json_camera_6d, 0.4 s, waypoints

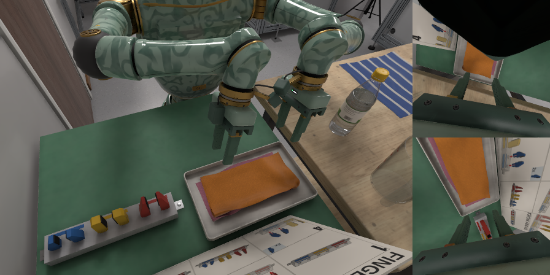R 36 31 520, -16 86 49, 35 51 -78, 50. L 203 -20 575, -9 78 62, -37 -60 71, 50. Base. Camera 595, 4 -61 -80
{"right": {"position": [0.036, 0.031, 0.520], "rotation": [0.922, -0.048, 0.385, 0.354, 0.510, -0.784], "gripper": 0.050}, "left": {"position": [0.203, -0.020, 0.575], "rotation": [-0.925, 0.160, -0.344, -0.368, -0.603, 0.708], "gripper": 0.050}, "base": [0.000, 0.000, 0.000]}

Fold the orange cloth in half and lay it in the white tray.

{"done": true}
